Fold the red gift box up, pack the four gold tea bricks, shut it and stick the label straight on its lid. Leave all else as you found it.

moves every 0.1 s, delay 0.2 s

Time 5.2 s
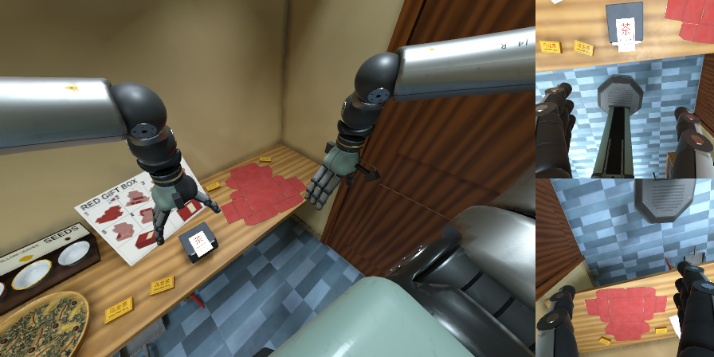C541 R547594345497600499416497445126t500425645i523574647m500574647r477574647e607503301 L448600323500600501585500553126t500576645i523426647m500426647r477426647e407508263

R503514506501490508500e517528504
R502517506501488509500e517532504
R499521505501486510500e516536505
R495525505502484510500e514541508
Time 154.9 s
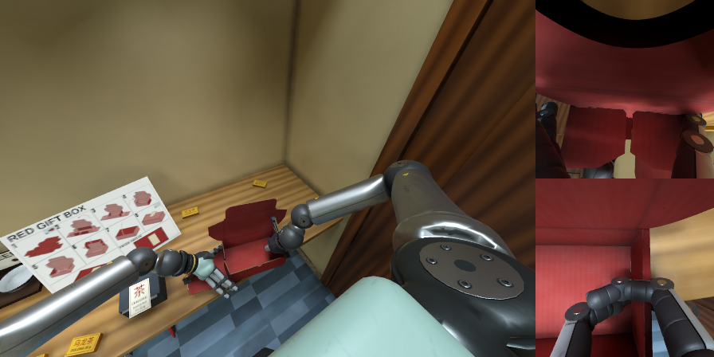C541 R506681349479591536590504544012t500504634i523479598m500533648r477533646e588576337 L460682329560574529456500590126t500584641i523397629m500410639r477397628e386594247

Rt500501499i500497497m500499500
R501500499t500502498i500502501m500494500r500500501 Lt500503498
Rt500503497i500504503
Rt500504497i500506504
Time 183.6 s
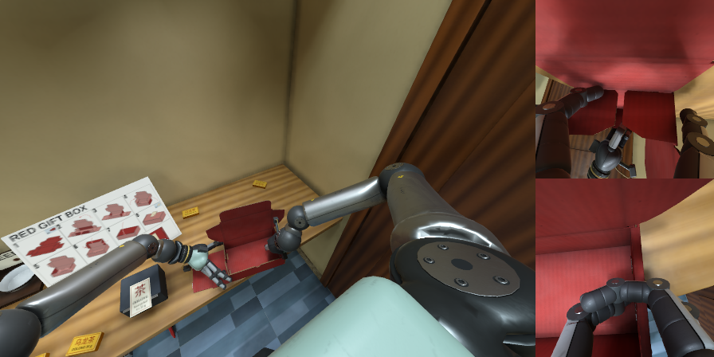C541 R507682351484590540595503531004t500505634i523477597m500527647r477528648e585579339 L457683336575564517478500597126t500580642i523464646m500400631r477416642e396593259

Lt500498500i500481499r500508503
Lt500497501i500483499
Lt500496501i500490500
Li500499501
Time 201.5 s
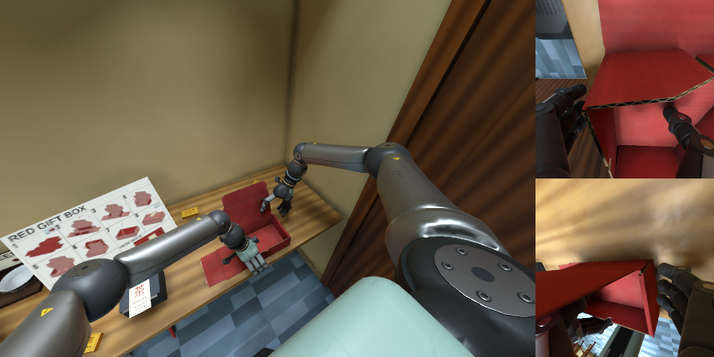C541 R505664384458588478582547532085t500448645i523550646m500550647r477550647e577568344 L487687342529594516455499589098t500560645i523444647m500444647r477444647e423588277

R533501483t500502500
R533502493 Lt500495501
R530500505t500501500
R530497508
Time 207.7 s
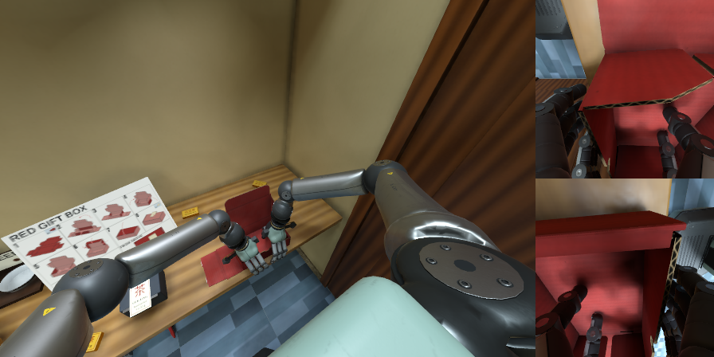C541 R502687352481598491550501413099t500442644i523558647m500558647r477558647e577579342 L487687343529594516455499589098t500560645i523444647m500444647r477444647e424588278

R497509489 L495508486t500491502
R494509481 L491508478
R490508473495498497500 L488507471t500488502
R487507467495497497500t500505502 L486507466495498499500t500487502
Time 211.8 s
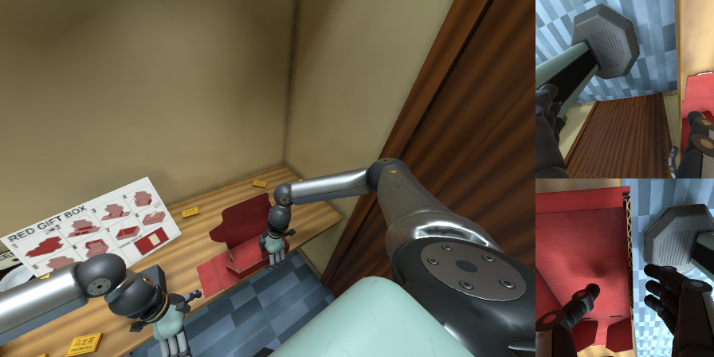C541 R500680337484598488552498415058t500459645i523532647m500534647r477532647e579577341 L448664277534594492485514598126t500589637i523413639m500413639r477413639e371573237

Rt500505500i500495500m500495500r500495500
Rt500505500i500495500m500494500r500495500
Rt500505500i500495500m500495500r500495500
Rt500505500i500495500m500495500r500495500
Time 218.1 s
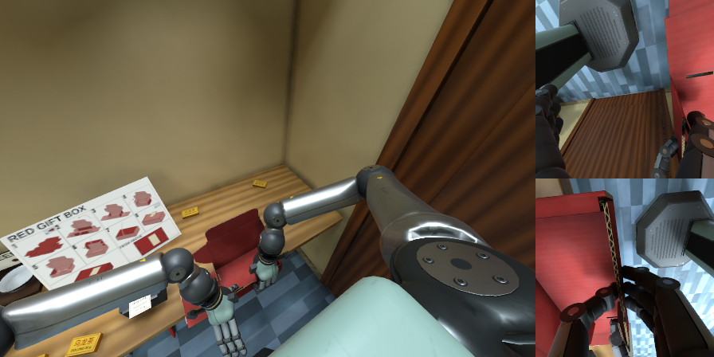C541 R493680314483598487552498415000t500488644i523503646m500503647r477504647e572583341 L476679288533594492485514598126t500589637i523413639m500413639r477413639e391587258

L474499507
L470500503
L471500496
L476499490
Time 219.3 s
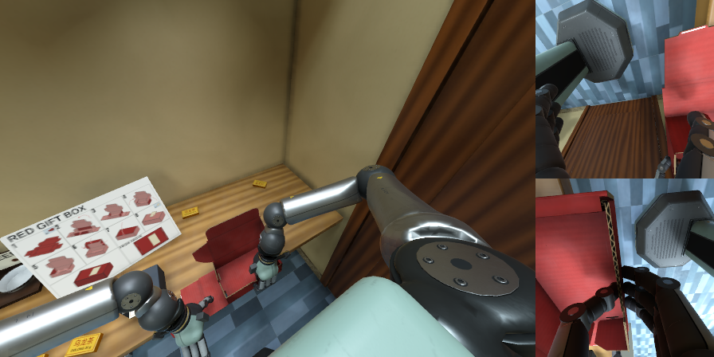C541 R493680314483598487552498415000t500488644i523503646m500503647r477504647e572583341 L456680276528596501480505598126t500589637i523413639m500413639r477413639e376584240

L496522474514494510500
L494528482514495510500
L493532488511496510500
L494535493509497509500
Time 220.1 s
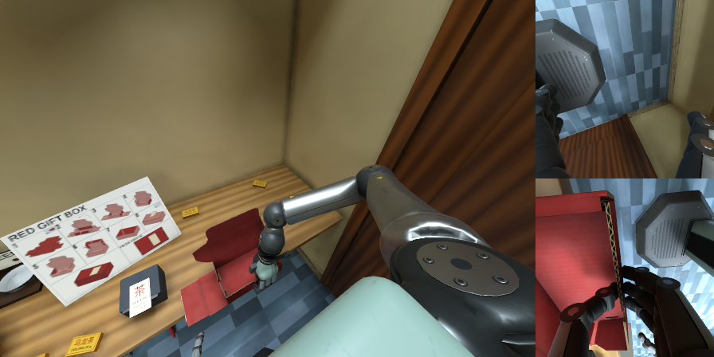C541 R493680315483598487552498415000t500488644i523503646m500503647r477504646e572583342 L452703258497593536471465589126t500589637i523413639m500413639r477413639e379602222

L485510522502500502500
L485503523
L488500518
L494499510
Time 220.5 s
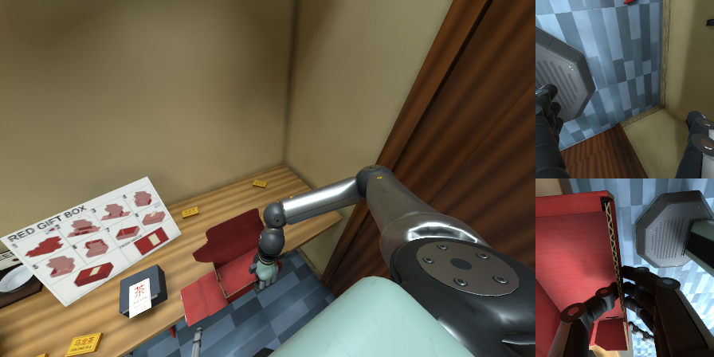C541 R493680315483598487552498415000t500488644i523503646m500503647r477504646e572583341 L447710265492592539472460587126t500589637i523413639m500413639r477413639e381606220

hold
hold
hold
hold
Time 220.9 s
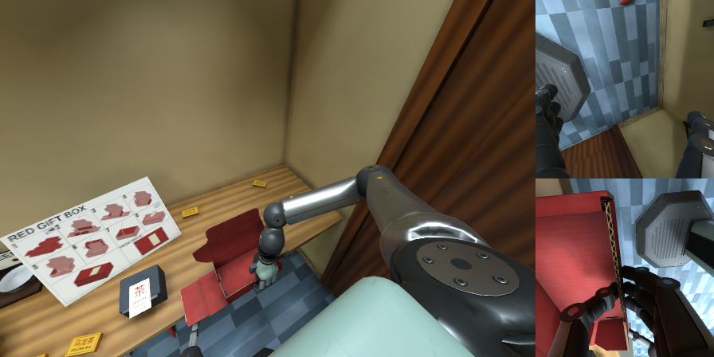C541 R493680315483598487552498415000t500488644i523503646m500503647r477504646e572583341 L444710270492591540472460587126t500589637i523413639m500413639r477413639e380605219

L500490499t500498501i500503501m500502501r500504502
L499479499t500495504i500506504m500505504r500508505
L498470500500501501500t500492506i500509506m500509506r500511507
L497464501500503501500t500489507i500510507m500511507r500512506
L496459504500507502500t500488506i500512505m500512505r500512504
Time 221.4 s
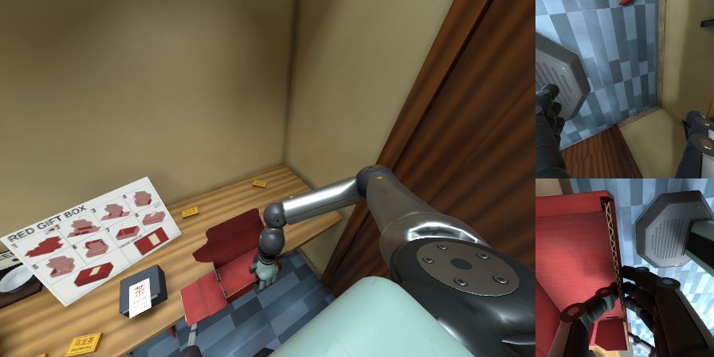C541 R493680315483598487552498415000t500488644i523503646m500503647r477504646e572583341 L444706270492591540472460587126t500587638i523416640m500415640r477416641e379603218

L496456507500512503500t500488504i500512503m500512503r500512502
L496460511500517503500t500490501i500512501m500511501r500511500
L495465515500520504500t500495500i500511500m500510500r500510500
L495472517500521505500i500510500m500510500r500510500
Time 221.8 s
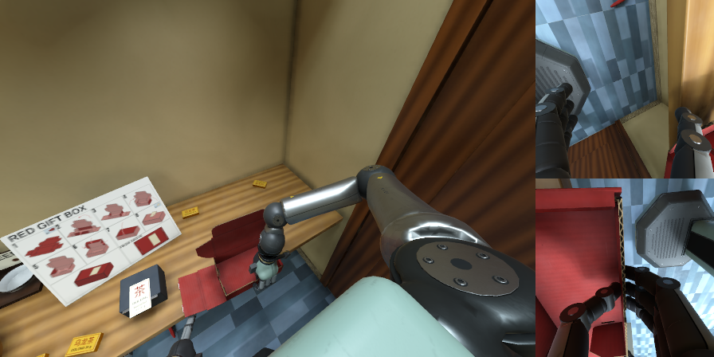C541 R493680315483598487552498415000t500489644i523505647m500503647r477502646e572583341 L442687273495591541486459590124t500572645i523431647m500431647r477433647e373595214

L497477520501521506500t500497500i500510500m500510500r500510500
L500481522501521507500t500493500i500510500m500511500r500511500
L502482523500521508500t500490500i500510500m500511500r500511500
L503483524500521509500t500489500i500510500m500511500r500512500
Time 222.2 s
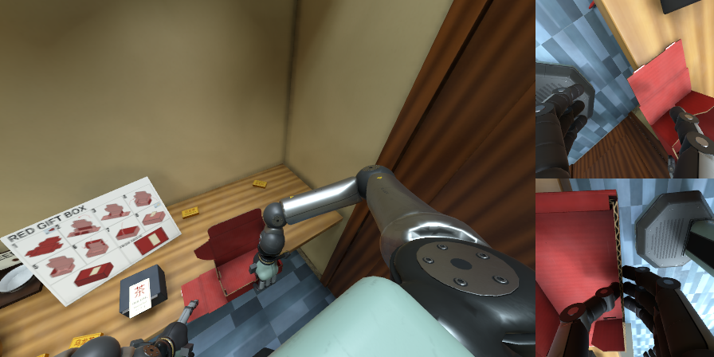C541 R493680315483598487552498415000t500488644i523504647m500503647r477503646e572583341 L441675281501591542518458589107t500568645i523444647m500443647r477445647e371588220

L505484525500520510500t500489500i500511500m500511500r500512500
L507485526500520511500t500490500i500511500m500512500r500512500
L509487526500520512500t500490499i500511499m500512500r500511500
L510488526500519513500t500489499i500511499m500512500r500511500
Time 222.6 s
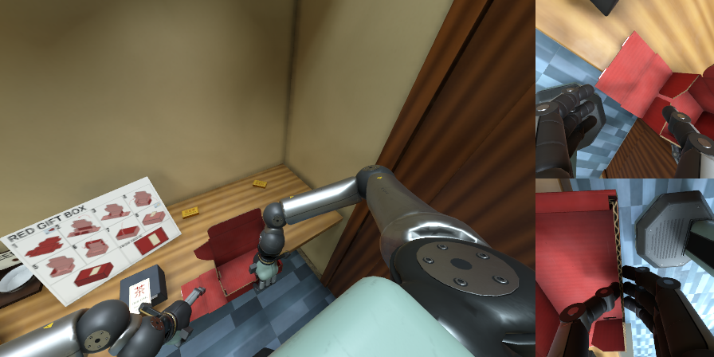C541 R493680315483598487552498415000t500488644i523504647m500503647r477503646e572583341 L442669291502591542546462580085t500558646i523454647m500454647r477457647e372584231

L511490526500518514500t500489500i500511500m500512500r500505500
L513492524499516515500t500489500i500505500m500505500r500505500e528487546
L515495522497514515500t500490500i500505500m500505500r500504500e536481550
L516497518497510513500t500489500i500504500r500504500e538477547
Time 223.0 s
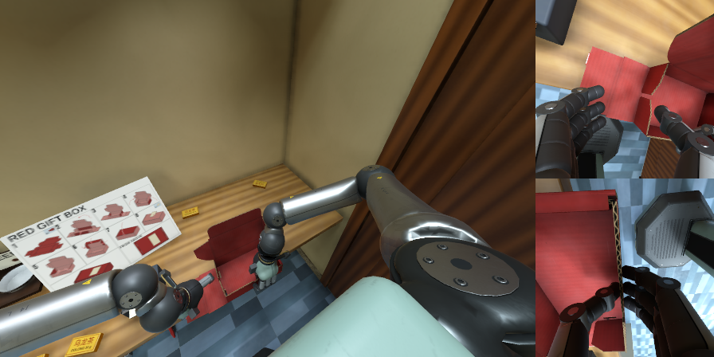C541 R493680315483598487552498415000t500488644i523504647m500503647r477503646e572583341 L446664303496591542573474563060t500547645i523467646m500468647r477469647e380579248

L515500513498505509500t500488500e534481536
L515504509501501501500t500497499m500503499r500503499e519488519
L514507507503498494500t500488497i500508498m500508498r500508498e502500502
L507505503502498494500t500498500i500501500m500501500r500501500e495505495
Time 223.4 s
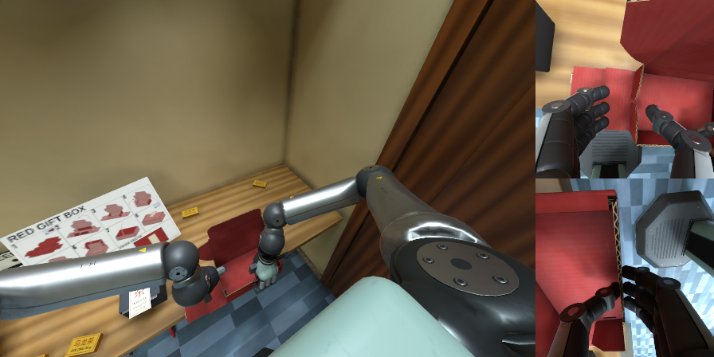C541 R493680314483598487552498415000t500488644i523504647m500503647r477503646e572583341 L452663311486591540586491551044t500535645i523473647m500473647r477473647e395571267

L501501500501499497500t500498500i500501500e496502496
Lt500500501i500496501m500496501r500496501
hold
L501499499
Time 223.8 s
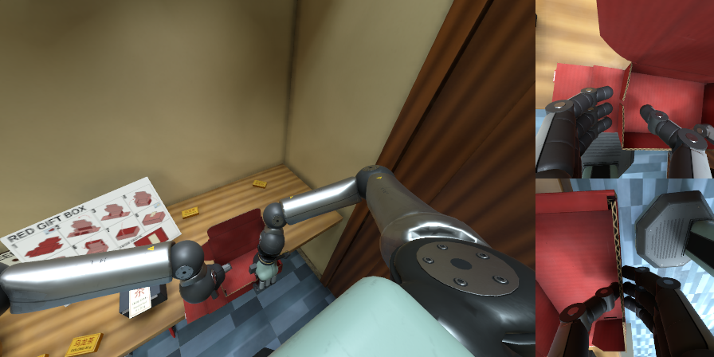C541 R493680314483598487552498415000t500488644i523504647m500503647r477503646e572583341 L456666313490590542584485552036t500530644i523476646m500475646r477475646e396571268

Lt500499500i500499500
hold
L500499498
hold
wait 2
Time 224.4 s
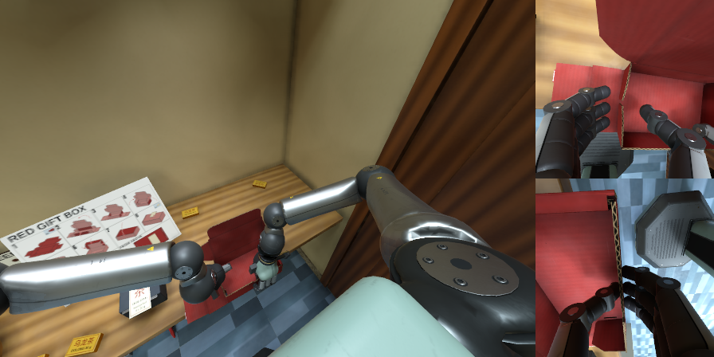C541 R493680314483598487552498415000t500488644i523504647m500503647r477503646e572583341 L456665313491590542584484552037t500529645i523473647m500474647r477474647e395571268

R500499498501499500500 L498495491499494499500t500503500i500496500m500496500r500496500
L495492481498488497500t500507500i500493500m500492500r500492500e500492502
R500499498500498500500 L493493473498482494500t500510500i500490500m500490500r500490500e498482503
R500499498500497500500t500519490i500488494m500487494r500490496 L492496469497478491500t500512500i500489500m500489500r500489500e495480500
R500499498500496500500 L493500469497476488500t500513500i500488500m500488500r500488500e487491491
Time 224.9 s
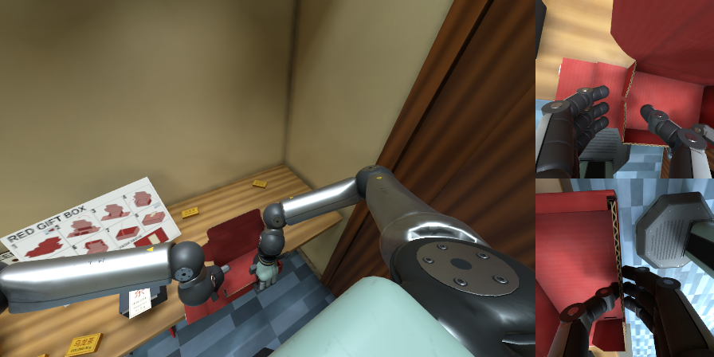C541 R493680314484598488553498415000t500488644i523504647m500503647r477503646e572583341 L454663308489591539576483562045t500532645i523469647m500469647r477469647e395567268

R500499498500497500500 L494504470498475486500t500513500i500488500m500488500r500488500
R500499498500498500500 L495506470499475485500t500513500i500488500m500488500r500488500
L497506471499475485500t500513500i500488500m500488500r500488500
L499506472498476485500t500513500i500488500m500488500r500488500
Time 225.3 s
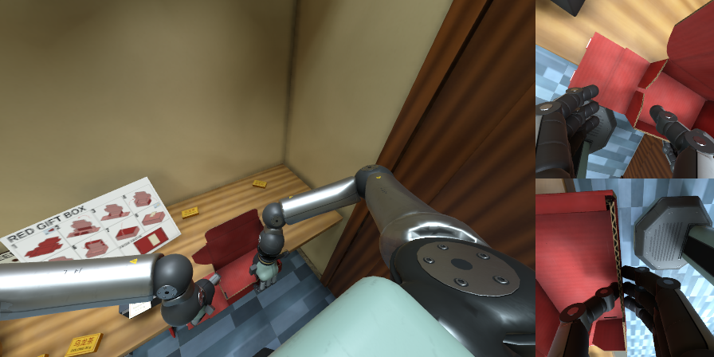C541 R493680314484598487557498418000t500488644i523504646m500503647r477503647e571583341 L452664295494594533545473585072t500546645i523455647m500455647r477455647e388567262

L500505474498477486500t500513500i500488500m500488500r500488500e477519467
L500504478499481488500t500513500i500488500m500488500r500488500
L501503483500487492500t500510500i500488499m500488499r500488499
L501501490500493496500t500512500i500489500m500489500r500489500
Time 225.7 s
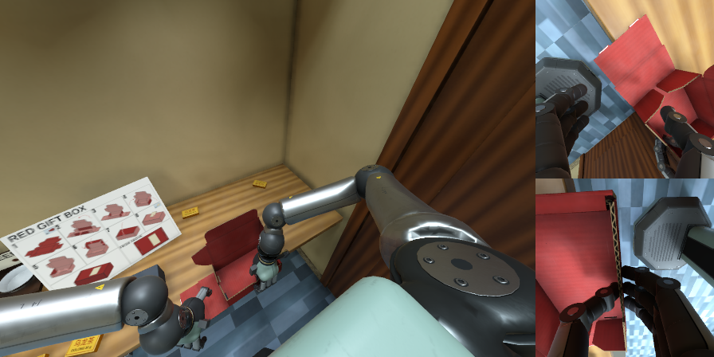C541 R494680314484598486557498418000t500488644i523504646m500503647r477503647e571583341 L452667285502595530510470595098t500558645i523443647m500443647r477443647e381573252

Lt500511499i500489498m500489498r500489498
Lt500513497i500489497m500489497r500489497
Lt500512495i500489495m500489495r500489495
Lt500514492i500489493m500488493r500489493
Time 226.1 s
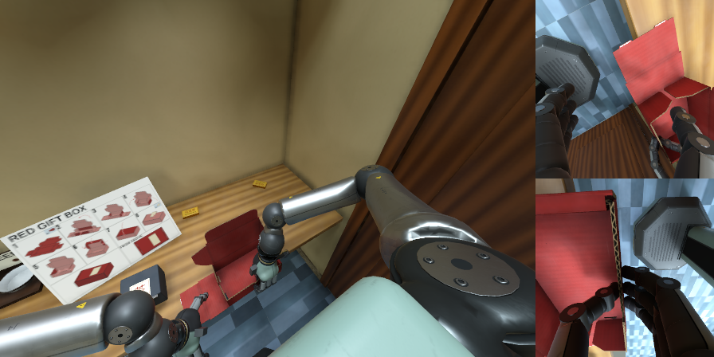C541 R494680314484598486557498418000t500488644i523504646m500503647r477503647e572583341 L452668281506595531495470595126t500572645i523428646m500428646r477428646e378576246

Lt500514491i500489492m500488492r500489492
Lt500510493m500492494
hold
hold
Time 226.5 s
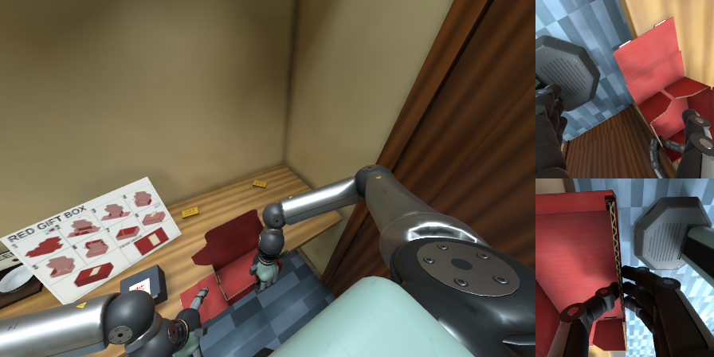C541 R494680314484598486557498418000t500488644i523504646m500503647r477503647e571583341 L452668281506595531496470595126t500587638i523414639m500413639r477414639e378576246

Rt500510496i500494498m500494497r500495498 L502507492500498499500
Rt500499500i500499500m500499500r500499500 L504515483500495499500i500499500r500499500
R500499499i500501500m500501500r500501500 L505523474500491498500
L507529468500488497500
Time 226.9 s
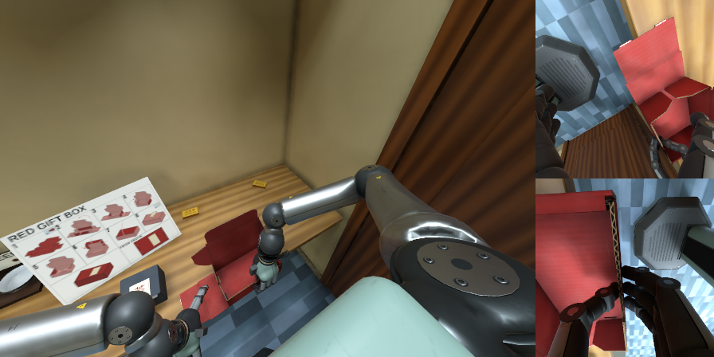C541 R493680314484598486557498418000t500488645i523504646m500503647r477503647e571583341 L452669280506595530495470595126t500591635i523411636m500411636r477411636e377577245

Rt500500499i500501500m500501500r500501500 L508533464500487497500
Ri500502500m500501500r500502500 L508533465500488497500e499527472
R500500501t500496500i500506500m500505500r500505500 L506533471501490498500e499519476
R499501503t500491500i500511500m500512500r500512500 L504534479502492500500e502514488
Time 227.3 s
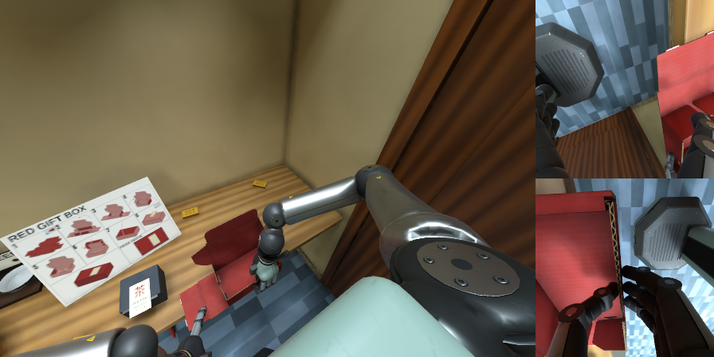C541 R494680314484598487557498418002t500486645i523505647m500505647r477504647e572583341 L456683265504595531476471593126t500592634i523410636m500410636r477410636e378592234

R499501505t500488500i500514500m500515500r500515500 L501539489504495503500e511510509
R499502507501500499500t500487500i500514500m500515500r500515500 L498544496505497506500e522510529
R498503510t500487500i500513500m500514500r500514500 L494539504506498507500e525510531
R498503510500500499500t500488500i500512500m500513500r500513500 L492531509505499505500
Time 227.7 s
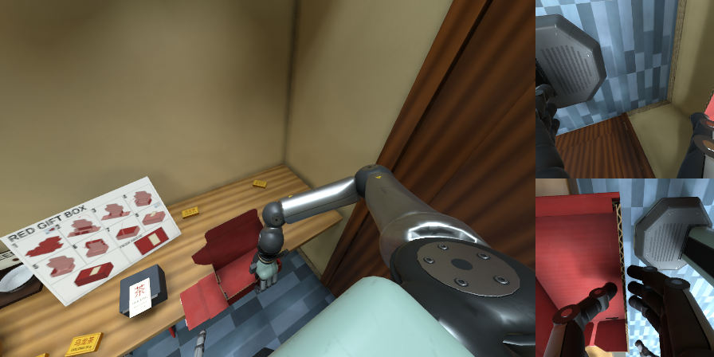C541 R493681316485598487557498418021t500477645i523517647m500516647r477516647e571583342 L456699258497594534467467589126t500592634i523410636m500410636r477410636e383598237

R498503509500501499500t500488500i500512500m500512500r500513500 L489518515503499503500e504506499
R497502508501501498500t500488500i500512500m500512500r500512500 L486507520e490504480
R497502508t500487500i500512500m500512499r500512499 L484502520e486502474
R498503507t500487500i500512500m500512500r500512500 L486500517e489501479
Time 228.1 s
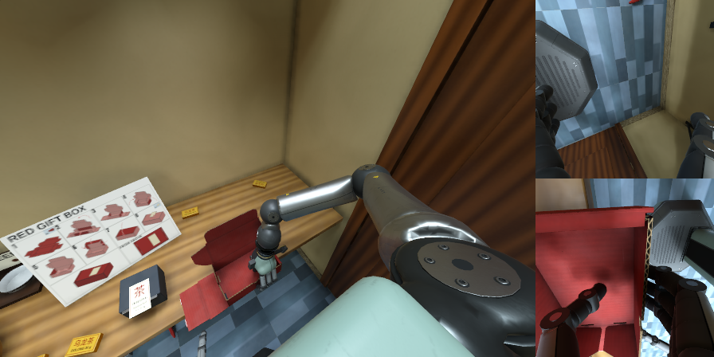C541 R492682320486598487557497418050t500464645i523531647m500531647r477532647e568583342 L452711263490591539469460586126t500592634i523410636m500410636r477410636e386602238

R500507504t500487500i500512500m500512500r500512500 L493499511e494501489
R501511501t500487500i500512500m500512500r500512500 L498499504e498500496
R501512500t500488500i500511500m500511500r500511500 Le500500499
R500510499t500493500
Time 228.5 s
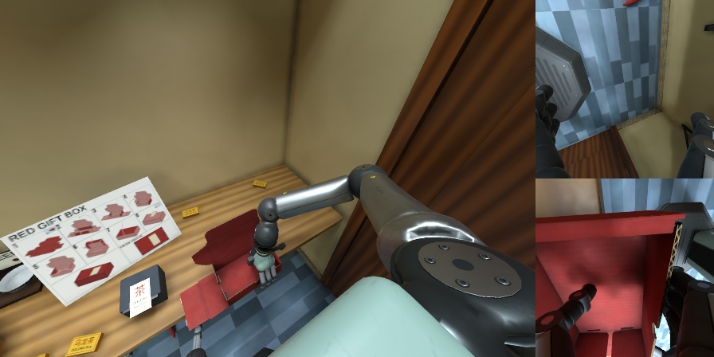C541 R492685323487598488556497418078t500450645i523545647m500546647r477546647e568584342 L447711269490591539468460586126t500592634i523410636m500410636r477410636e383602233

R501509498500500499500t500494500
R500509499t500493500 L500500500
Rt500493500
R500508500
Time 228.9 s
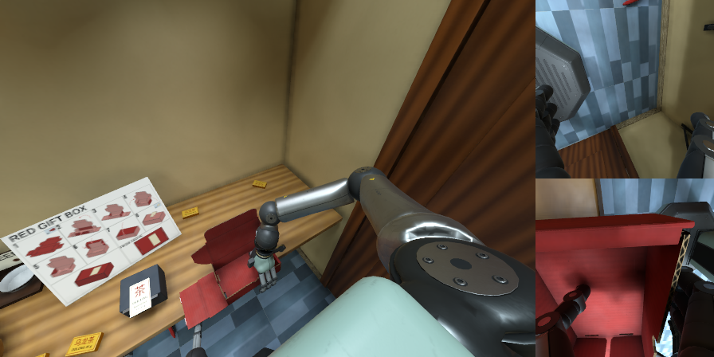C541 R491687324486599490556500417092t500445645i523554647m500554647r477554647e567585343 L447711270490591539468459586126t500592634i523410636m500410636r477410636e383602234

Rt500492500
Rt500491499
Rt500490499
L500500501
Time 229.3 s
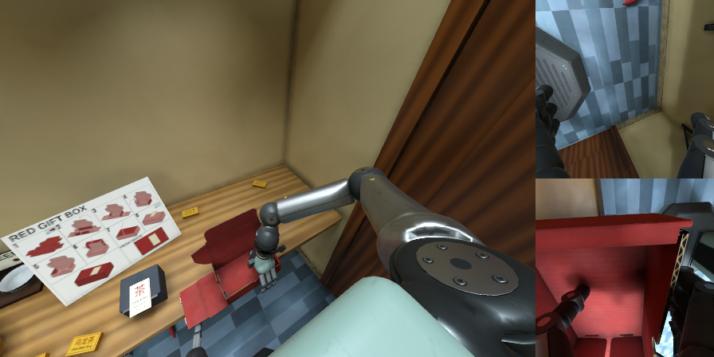C541 R491687324485599492556501417092t500444645i523554647m500554647r477554647e568585343 L447711270490591539468460586126t500592634i523410636m500410636r477410636e383602234

hold
Rt500493500
Rt500494500 L500499500
hold
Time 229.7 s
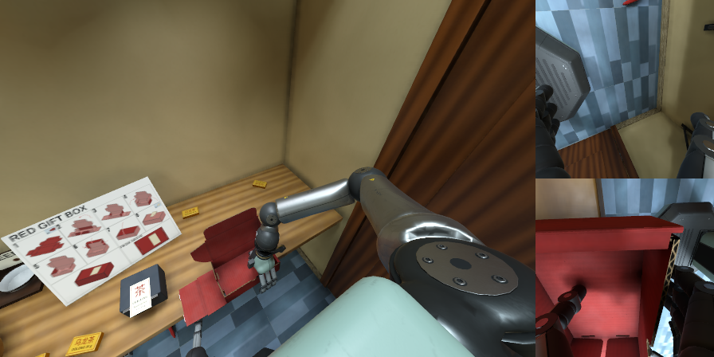C541 R491687324485599492556501417097t500440644i523554647m500554647r477554647e568585342 L447711270490591539468460586126t500592634i523410636m500410636r477410636e383602233

R501508501
R501510501t500497500
R501511500
R501511500
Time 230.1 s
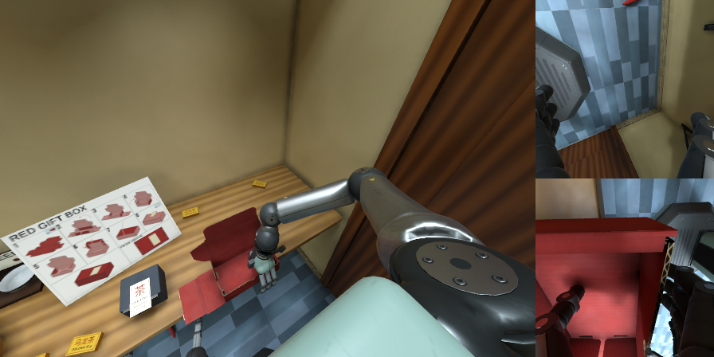C541 R491687324485599492556501417099t500437644i523554647m500554647r477554647e568585342 L447711270490591539468460586126t500592634i523410636m500410636r477410636e383602233

Rt500498501
Rt500499501
Rt500500501
L497498503500501500500t500497502i500504503m500503502r500504503e497499496
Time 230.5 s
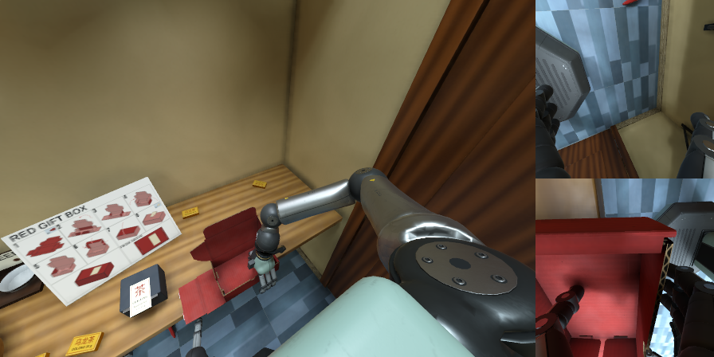C541 R491687324484599493556503417099t500437644i523554647m500554647r477554647e568586343 L447711270490591540468459586126t500592634i523410636m500410636r477410636e383602234

Rt500500501 L492494509500503500500t500494505i500507505m500506505r500508505e492496490
L490488511500504500500t500490507i500510507m500509507r500511507e489493487
Rt500501501 L491480509500504501500t500488507i500511507m500511507r500512507
L494472507500503501500t500487507i500512506m500512506r500511506
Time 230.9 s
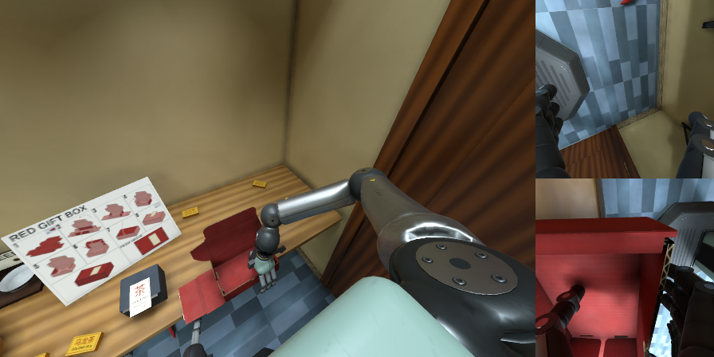C541 R491687324484599493556503417099t500438645i523554647m500554647r477554647e568586342 L444709273491591540472460587126t500587638i523416640m500415640r477416641e380601230

L496467506500503501500t500489505i500512504m500512504r500510504
Rt500502502 L496464506500506501500t500492503i500512502m500511503r500510502
L495462508500510502500t500494501i500510501m500509501r500510501
L495463511500514503500t500496500i500509500m500509500r500510500
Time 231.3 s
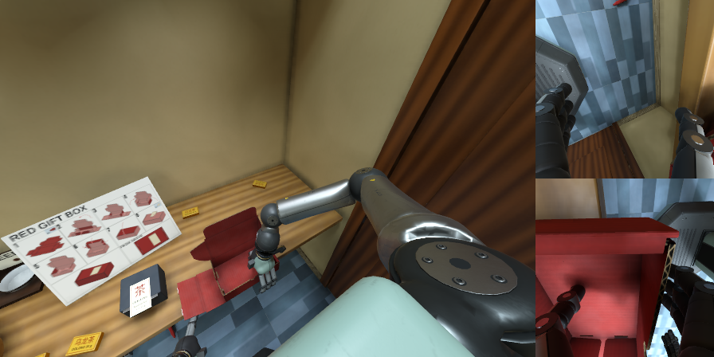C541 R491687324484599493556503417099t500438645i523554647m500554647r477554647e568586342 L442695276493591540478459589126t500573645i523430647m500429646r477429647e375594227

Rt500503501 L495467515500518503500t500496500i500509500m500510500r500510500
L496472518500520504500t500494499i500510500m500510500r500510500
L498476520500521506500t500492499i500511500m500511500r500511500
Rt500503501 L500479521501522507500t500491499i500511500m500511500r500511500
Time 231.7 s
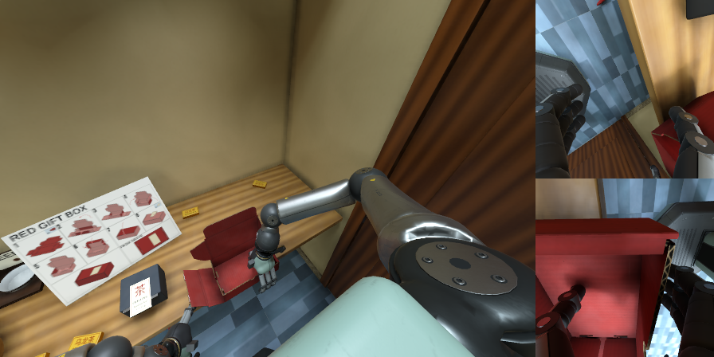C541 R491687324484599493556503417098t500439645i523554647m500554647r477554647e568586343 L440682281498591542499458591111t500568646i523441647m500439647r477441647e371587227

L501481522501521507500t500491500i500512500m500512500r500511500
L502482524500521509500t500491500i500512500m500512500r500511500
Rt500503501 L504483525500520510500t500491500i500512500m500512500r500512500
L506485525500519511500t500490500i500512500m500512500r500512500
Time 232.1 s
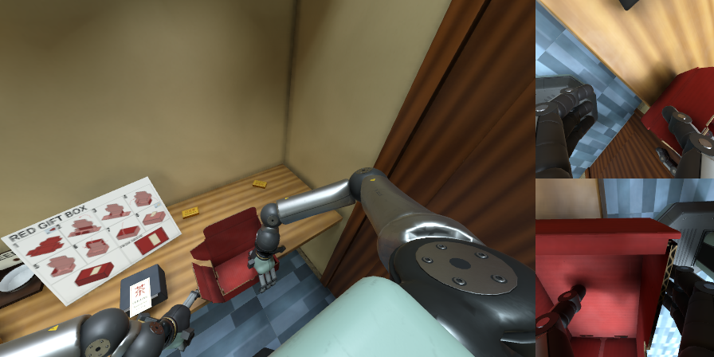C541 R491687324484599493556503417098t500439645i523554647m500554647r477554647e568586342 L440673290502591542532459586087t500558645i523454647m500453647r477453647e370579233

L507486525500519511500t500490500i500512500m500512500r500512500
L509487524500519512500t500490500i500511500m500512500r500511500
L509488524500518513500t500491500i500505500m500505500r500505500e523482537
L512490524499517514500t500491500i500504500m500505500r500505500
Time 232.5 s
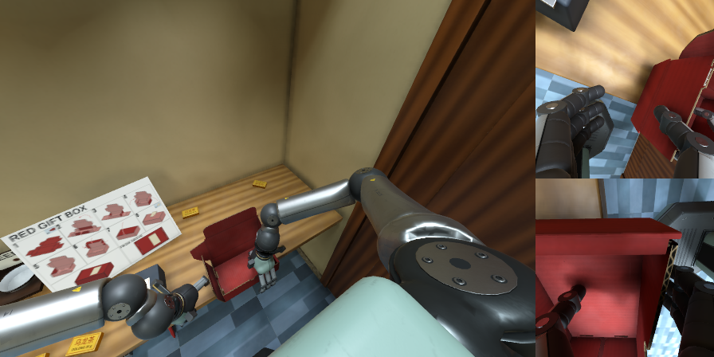C541 R491687324484599493556503417098t500439645i523554647m500554647r477554647e568585342 L443666302499591542565468569058t500545645i523469647m500469647r477469647e377570250

Rt500504502 L513493523498515515500t500491500
L515496520497512514500t500490500
L515498516497508512500t500496499i500503499m500503499r500503499
L515502512499503505500t500489497i500507498m500507498r500507498
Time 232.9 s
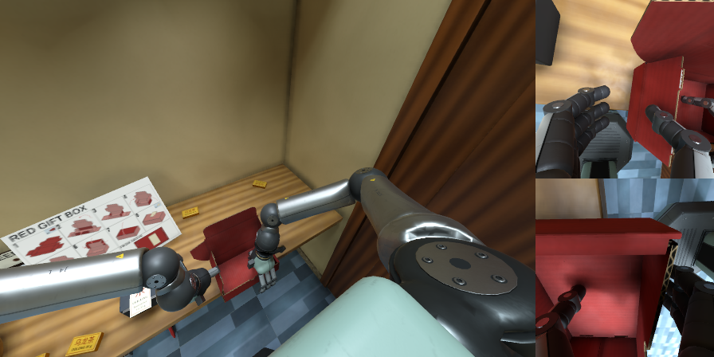C541 R491687324484599493556503417098t500439645i523554647m500554647r477554647e568585342 L448663311490591541584486552042t500533645i523473647m500473647r477473647e391564266

L516507510502498496500t500499500i500499500m500500501r500499500
Rt500504501 L512508507503497493500i500498501m500498501r500498501
L505505503t500506503
Lt500507503
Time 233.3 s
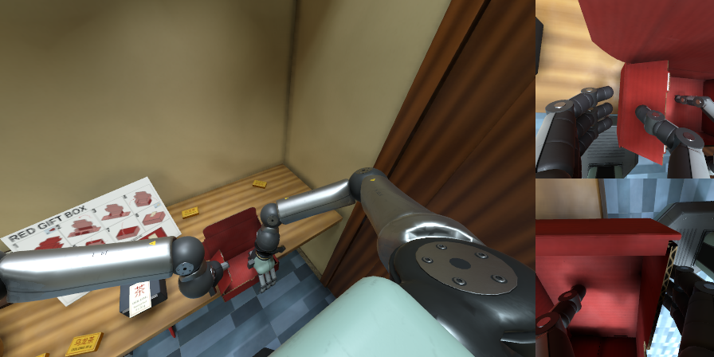C541 R490687324484598493556503417098t500439645i523554647m500554647r477554647e568585342 L454664315489590541585487551029t500523643i523476646m500476646r477476646e396566271

Rt500504501 Lt500507503r500499500
Lt500507502
hold
Lt500506501
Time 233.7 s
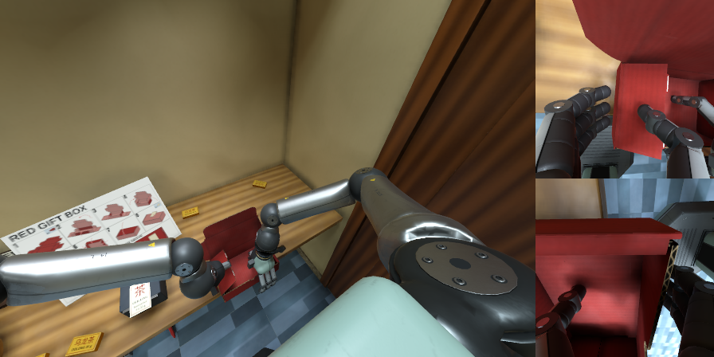C541 R490687324484598493556503417097t500439645i523554647m500554647r477554647e568585342 L455665316491590542584485552035t500527645i523474647m500474647r477474647e396567270

hold
Lt500502500i500507500r500501500
Lt500502500i500515497
Lt500503500i500517495
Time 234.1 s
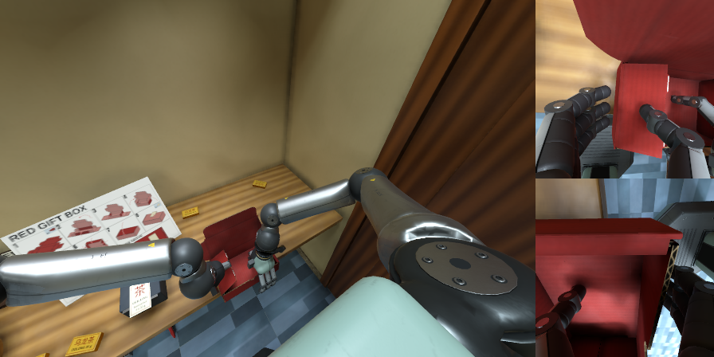C541 R490687324484598493556503417097t500439645i523554647m500554647r477554647e568585342 L455665316491590542584484552037t500529646i523475647m500474647r477473647e396567270

Lt500504500i500517494
Lt500505500i500516492
Lt500506501i500516492
Lt500506501i500515491
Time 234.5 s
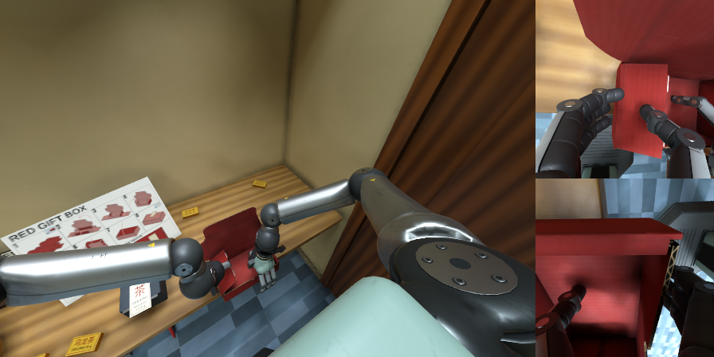C541 R490687324484598493556503417097t500439645i523554647m500554647r477554647e568585342 L455665316491590542584484552037t500529645i523492642m500474647r477474647e396567270

Lt500505502i500514490
Rt500505502 Li500513489
Lt500502502i500512489
Lt500499501i500509490
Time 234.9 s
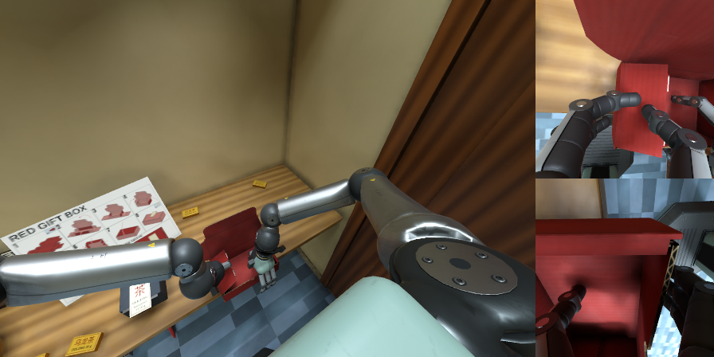C541 R490687324484598493556503417097t500439645i523554647m500554647r477554647e568585342 L455665316491590542584484552040t500532646i523512629m500474647r477474647e396567270

Lt500497500i500506491
Lt500495499i500503493
L500501500500500499500t500495498i500502494
L502507502504500492500t500495497i500501494
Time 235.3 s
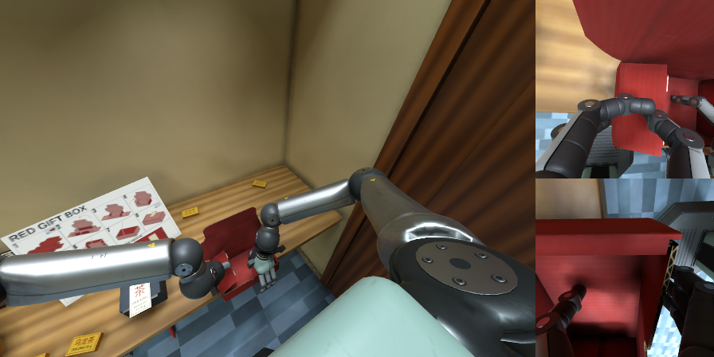C541 R490687324484598493556503417097t500439645i523554647m500554647r477554647e568585342 L455665316491590542584484552039t500530647i523521619m500474647r477474647e396567270

L504514503509500485500t500497496i500501494
L502516502510500483500t500502498i500501494
L500516501509500485500t500507500i500500494
L500512501504500495500t500511503i500500494
